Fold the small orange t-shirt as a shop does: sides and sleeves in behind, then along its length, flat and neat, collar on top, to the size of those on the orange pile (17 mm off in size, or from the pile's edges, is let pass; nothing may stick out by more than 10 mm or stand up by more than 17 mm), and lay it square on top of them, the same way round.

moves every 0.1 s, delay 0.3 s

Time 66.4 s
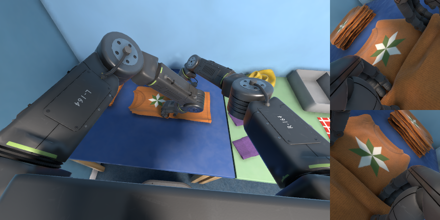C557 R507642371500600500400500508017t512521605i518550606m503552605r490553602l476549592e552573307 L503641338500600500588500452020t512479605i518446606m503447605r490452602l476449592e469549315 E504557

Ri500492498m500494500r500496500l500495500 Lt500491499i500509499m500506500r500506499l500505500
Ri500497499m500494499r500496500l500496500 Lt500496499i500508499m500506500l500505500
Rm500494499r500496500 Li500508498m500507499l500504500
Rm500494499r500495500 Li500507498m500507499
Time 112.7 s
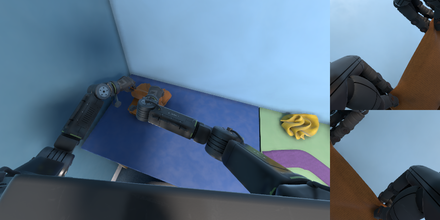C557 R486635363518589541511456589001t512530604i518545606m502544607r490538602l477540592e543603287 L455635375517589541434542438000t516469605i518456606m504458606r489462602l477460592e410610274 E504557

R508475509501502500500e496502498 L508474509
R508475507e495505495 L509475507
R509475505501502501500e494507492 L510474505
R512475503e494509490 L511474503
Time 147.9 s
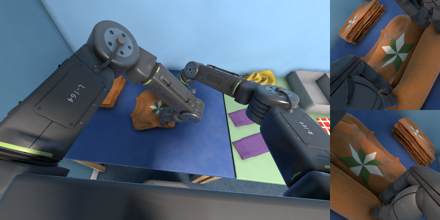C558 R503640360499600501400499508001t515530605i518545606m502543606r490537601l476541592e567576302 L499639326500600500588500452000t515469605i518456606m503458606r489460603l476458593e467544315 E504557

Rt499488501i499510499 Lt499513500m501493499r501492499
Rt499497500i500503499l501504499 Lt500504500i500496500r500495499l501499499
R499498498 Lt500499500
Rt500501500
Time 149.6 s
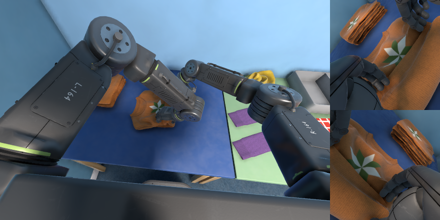C558 R503637360499600501400499508035t512516605i518562605m504563605r489563602l477565592e569574303 L499636326500600500588500452040t512487604i518434605m504435605r489434602l477432592e465540315 E504557

R496481496500506500500 L485477496500509500500
R494483494500508500500 L482479496500510500500
R490484491500511500500 L477481495500513500500e480476498
R487484487500514500500 L473482495500515500500e479472496
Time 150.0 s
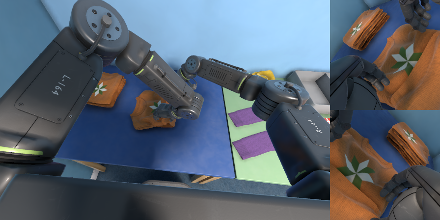C558 R503631360499600501401499511035t512516605i518562605m504563605r489563602l477565592e571571303 L496628325500600500585500447040t512487604i518434605m504435605r489434602l477432592e461533315 E504557

R484485484500516500500 L469483495500517501500
R482487481500518500500 L466484495500519500500
R480490481500519500500 L462485496500521500500
R479493481500519501500e500483504 L459487496500522500500
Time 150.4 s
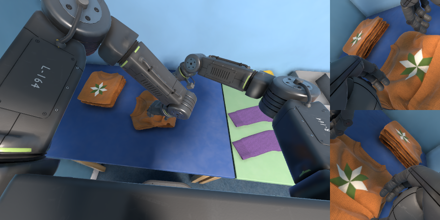C558 R500626357500600501402500522035t512516605i518562605m504563605r489563602l477565592e575567303 L489623324501600500576499435040t512487604i518434605m504435605r489434602l477432592e454525314 E504557

R479496481500518501500e497486504 L458488497500522500500e451484492
R479497481500517501500 L458490497500522501500e444491492
R479499481499517500500 L458492499500521501500e443493490
R479500482499517500500 L459493500500520500500e439497486
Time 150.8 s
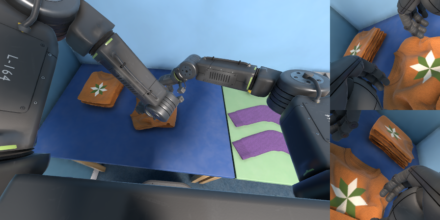C558 R494623352500600501409500541035t512516605i518562605m504563605r489563602l477565592e576562304 L478618324500600500560500420040t512487604i518434605m504435605r489434602l477432592e442517313 E504557

R479501482500517500500 L460495501500519500500e430506483
R479501482500517500500 L461495501500518500500e419518477
R479502483500517501500 L461496501500517500500e412529469
R479502484500517501500 L460497501500516500500e411535460
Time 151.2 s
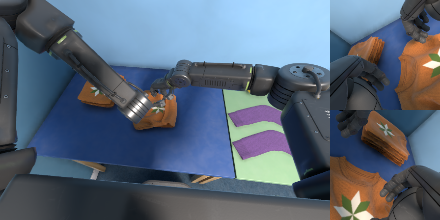C558 R488623347500600500417500556035t512516605i518562605m504563605r489563602l477565592e573561305 L465616324500600500541500409040t512487604i518434605m504435605r489434602l477432592e424516309 E504557

R479503484500516501500 L460497501501516500500e416537451
R479503484500515500500 L461497501501516500500e424539443
R480505484500515500500 L463497502501515501500e434538440
R481506485501514500500 L464497502501514501500e446536439
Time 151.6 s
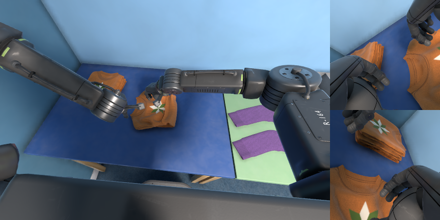C558 R482624342500600500429500570035t512516605i518562605m504563605r489563602l477565592e569564306 L454615325500600499524499403040t512487604i518434605m504435605r489434602l477432592e397524299 E504557

R482507485501513500500 L466497502500513501500e454533439
R482508486501512500500 L468498502500512500500e463532441
R483508486500511500500 L470498502500511500500e470532444
R484508488500511500500 L472499502501511500500e478532449
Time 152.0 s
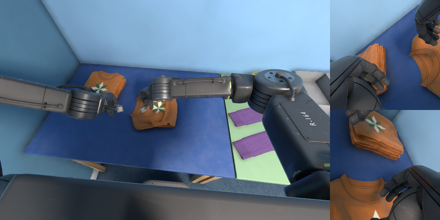C557 R475625338500600500440500580035t512516605i518562605m504563605r489563602l477565592e562568306 L442614326500600500508500400040t512487604i518434605m504435605r489434602l477432592e378535280 E504557

R486508489500510500500 L474499502501510500500e484529455
R487508490500509500500 L476499502500509500500e489524461
R490506492 L481499501
R494503494500504500500
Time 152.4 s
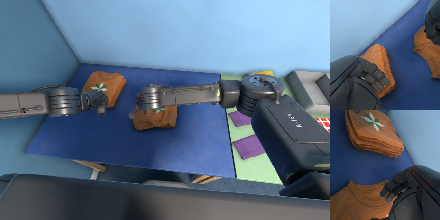C557 R470628334500600500450500587035t512516605i518562605m504563605r489563602l477565592e556571306 L433614327500600500496500400040t512487604i518434605m504435605r489434602l477432592e370545264 E504557

L495499500
hold
hold
hold
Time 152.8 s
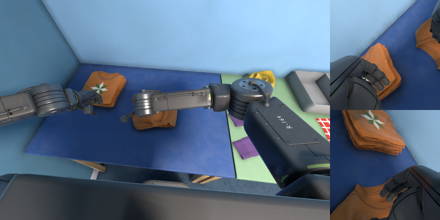C557 R467630332500600500456500590035t512516605i518562605m504563605r489563602l477565592e552573306 L427614327500600499490499401040t512487604i518434605m504435605r489434602l477432592e369550257 E504557

hold
hold
hold
R502500499 L502499498
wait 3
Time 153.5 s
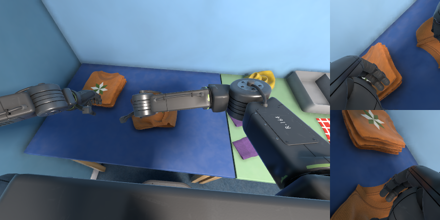C557 R467630332500600500457500590035t512516605i518562605m504563605r489563602l477565592e552573306 L427614328500600499489499401040t512487604i518434605m504435605r489434602l477432592e368550257 E504557

hold
R498502497500502500500 L501499499
R494505495500504500500
R490510492500506500500
R488513491501507500500
R488516490501508501500
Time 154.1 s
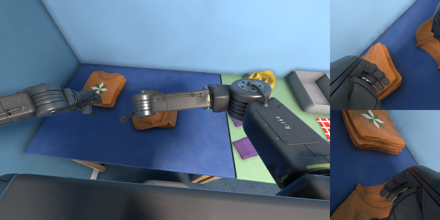C557 R467631332500600500458500591035t512516605i518562605m504563605r489563602l477565592e551574306 L427614327500600499489499401040t512487604i518434605m504435605r489434602l477432592e368550257 E504557

R489518491501508501500e482521490
R490520492500508501500e484526487
R492520493500507500500e486530484
R493519494500506500500e488528484
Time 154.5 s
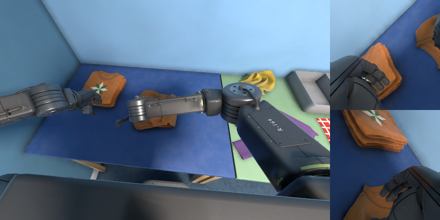C557 R463635330500600500464500593035t512516605i518562605m504563605r489563602l477565592e546578304 L427613327500600499489499401040t512487604i518434605m504435605r489434602l477432592e369550257 E504557

R496518496e491524486
R498513497
R500510498
R500506499
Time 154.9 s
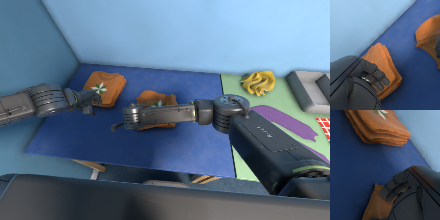C557 R460641328500600500471500596035t512516605i518562605m504563605r489563602l477565592e542587300 L427614327500600499489499401040t512487604i518434605m504435605r489434602l477432592e369550257 E504557

R501505499500501500500e498509494
R500504499e499511493
R501504499e499512492
hold
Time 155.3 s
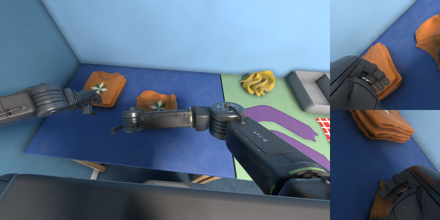C557 R460644328500600500473500596035t512516605i518562605m504563605r489563602l477565592e542589298 L427614327500600499489499401040t512487604i518434605m504435605r489434602l477432592e369550257 E504557

hold
hold
Rm499500501
Rt501501500
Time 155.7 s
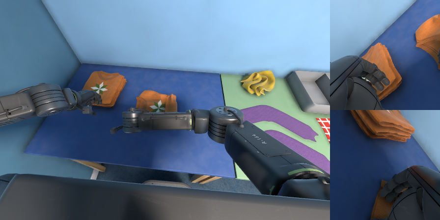C557 R460645328500600500473500596035t512516604i517562605m504563605r489563602l477565592e541592297 L427613328500600499489499401040t512487604i518434605m504435605r489434602l477432592e368550257 E504557

hold
Rt501503500i500498501m500498501r500498500l500497500
Rt501505500i500496500m500496500r500495500l500495500
Ri500495500m500495500l500495500
R501503499500500500500t500505500i500494500m500495500r500495500l500495500
Rt500505500i500495500m500496500r500495500l500495500
Ri500494500m500496500r500495500l500495500
